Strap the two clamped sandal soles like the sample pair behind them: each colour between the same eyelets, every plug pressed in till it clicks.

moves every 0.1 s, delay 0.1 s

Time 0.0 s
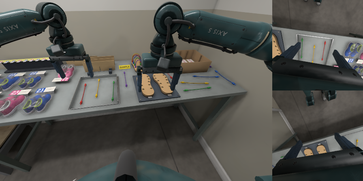C541 R519562323500600499400500493110e590521306 L436563345500600500400500492110e393519285

hold
R500497500 L500497500
R500490500e500491500 L500490500e500491500
R500482500e500482500 L500482500e500482500
R500477500e500478500 L500477500e500478500
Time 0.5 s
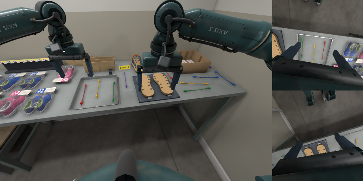C541 R519561323500600499400500493110e589520306 L436562345500600500400500492110e393518285

R500476500e500478500 L500476500e501478500
R500478500e500479500 L501478500e501479500
R500483500e500481500 L500483500e500481500
R500490500e501486500 L500490500e499486500
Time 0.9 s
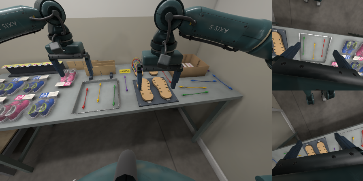C541 R518560323500600499400500493110e589520306 L436561346500600500400500492110e393518285

hold
hold
hold
hold
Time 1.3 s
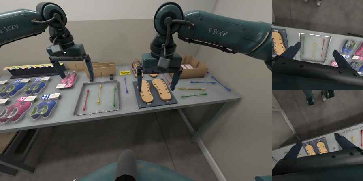C541 R519562323501600499400500493110e590520306 L436563345500600500400500492110e393519285

hold
B502499501
R500500500 L500500500 B507494502
B514488504
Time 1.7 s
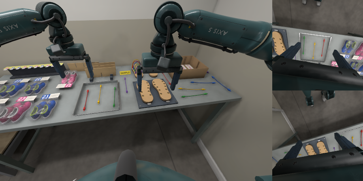C541 R519561323501600500400501493110e590520306 L436562346500600500400500492110e393518286

B522482506
B529477508
B535473510
B539470512
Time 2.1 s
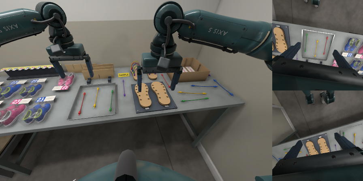C541 R519562323501600499400501493110e589520303 L436562346500600500400500492110e392518284

B541468512
B543467512
B543466513
B542467513
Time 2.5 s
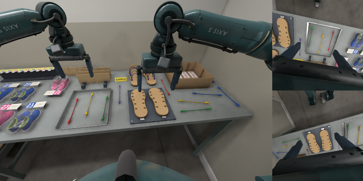C541 R519562323501600499400500493110e590520306 L436562345500600500400500492110e393518285

B539469512
B535473510
B529477508
B523482507
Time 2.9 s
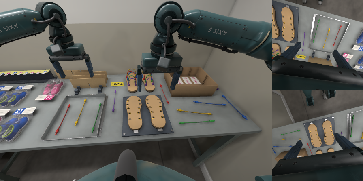C541 R518562323500600499400500493110e589520305 L436563345500600500400500492110e392518285

B517487505
B509493503
hold
hold
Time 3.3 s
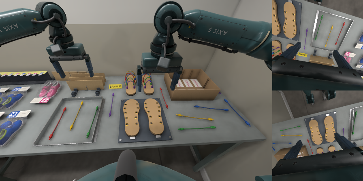C541 R518562323500600499400500493110e589520305 L436563345500600499400500492110e392518285

hold
hold
hold
hold
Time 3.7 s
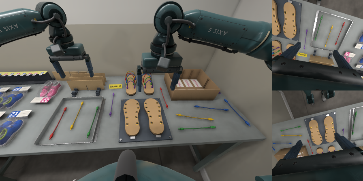C541 R519562323500600499400500493110e590520306 L436562345500600500400500492110e393518285

hold
R508504510498500501460 L495505500496495497460
R517508521497499501460 L489511500491488492460
R527512533500498502460 L483517501487482487460
R535515540504498503460 L479521500485477483460
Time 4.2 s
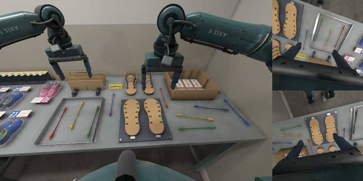C541 R523564329499600497400499492092e594524304 L432566345509599491402507480097e391522285

R542517543511497503460 L477523500485473479460
R546519543518496503460 L478524500486472477460
R547519543524496503460 L478524501489471475460
R548518542528497503500 L479523502492470475465
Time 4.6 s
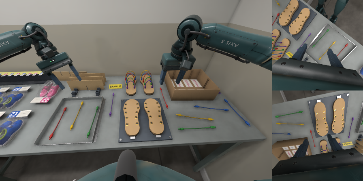C541 R542572348494598516401496487056e608531295 L423576345546587482425527440061e384534280

R546517538531497503500 L480523502494469476500
R542516534531497503500e533516461 L481523502496468476500
R533512525523498502500e524509469 L483522502499467478500
R522507516515499502500 L484522503501466480500e478514455
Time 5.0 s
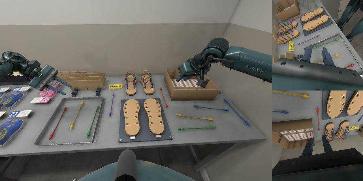C541 R562580364488582556402499481030e622538280 L414587346578562507475541412030e374545265

R510503508508499501500 L485522504501464483500
R503501502 L486521504501463485500
L489520505500462488500
L491520506498461491500
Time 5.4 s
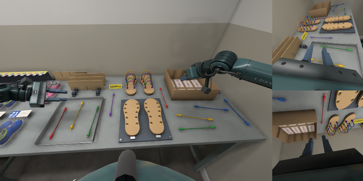C541 R566581367486576563402499479030e624538277 L408595347577544546528542414030e369548250

L493519506495461493500
L494519506493463495500
L497515506492469496500
L498511506491476497500
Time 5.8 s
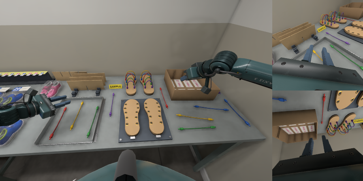C541 R566581367486576563402499480030e624538277 L405604350544541580575531442030e366548240

L499509506491479497500e501491513
L499512506487475495500
R500500500 L502519506481471493500
L505521510479471492500
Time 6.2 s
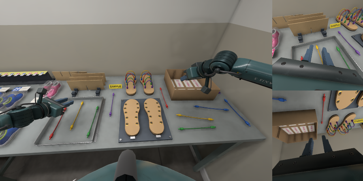C541 R566581367486576563402499480030e624538277 L405610352512555582595516475030e368545250

L508525510478474490500
L507525509483481491500
L505523507491490495500
L502517504496497498500
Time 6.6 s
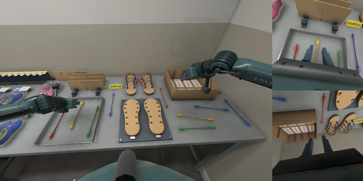C541 R566581367486576563402499480030e623538277 L407619356496574567600502504030e373545262

hold
L500501500500500500500
hold
hold
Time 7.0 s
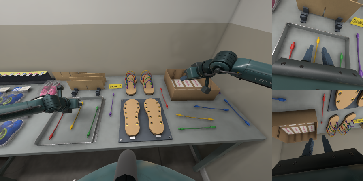C541 R566581367486576563402499480030e624538277 L408623357495577564600500507030e375547265

hold
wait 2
L499505513
L499511525500501500500
L500518526
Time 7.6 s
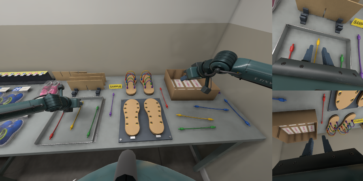C541 R566581367486576563402499480030e624538277 L408625362496577564600500506030e377548270

L499522520500501500491
L500518511
L500510503
L501506501500500500479
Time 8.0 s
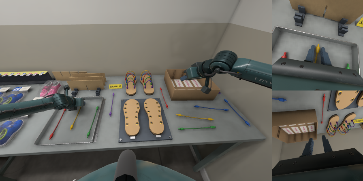C541 R566581367486576563402499480030e623538277 L407631368496577564600500506021e381551275

hold
hold
hold
hold
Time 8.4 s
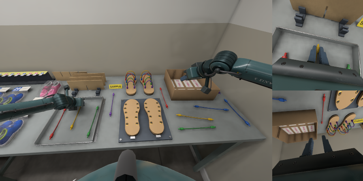C541 R566581367486576563402499480030e623538277 L407631368495576565600501506011e381551275

hold
L502493499
L503478499
L504457500500500499500
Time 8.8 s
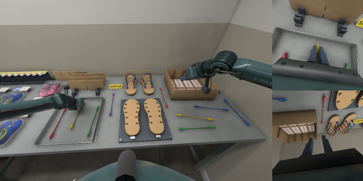C541 R566581367486576563402499480030e624538277 L408627368496577564600500506010e380549273

L509446499499498498500
L518443499495492493500
L527445499490486488500
Re500500501 L535456498486480481500e512479517
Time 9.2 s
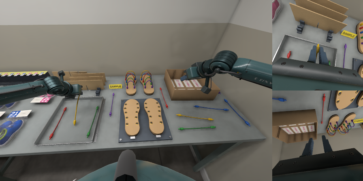C541 R566581367486576563402499480030e624538277 L415603368497581558598491518010e379539274

L541469496484475476500e516484520
L541481496483474473500
L540490496484474472500
L540497495486474472500
